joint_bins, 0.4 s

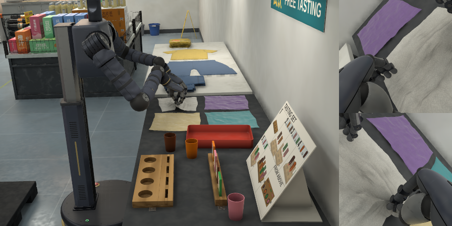R joints 34 10 -67 104 4 -87 58, 456 57 44, 1 0 -100, 98 21 1, 0, tips 11 49 119, 20 40 122, 4 55 124, -12 44 120, -28 49 109. L joints 18 57 -44 118 31 -55 36, 463 236 34, 1 0 -100, -95 30 -1, 78, tips 15 -1 124, 21 -94 125, 4 -93 125, -13 -94 122, -28 -95 107. Torso joints 736. Base. Camera 344 -2119 785, 3 94 -35, 100 -5 -4

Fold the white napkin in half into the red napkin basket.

128 128 128 128 128 128 128 0 128 128 128 128 128 128 128 128 128 128 128 128 128 128 128 128 128 127 126 129 130 126 207 128 128 128 128 128 128 128 128 128 128 128 128 128 128 128 128 128 128 128
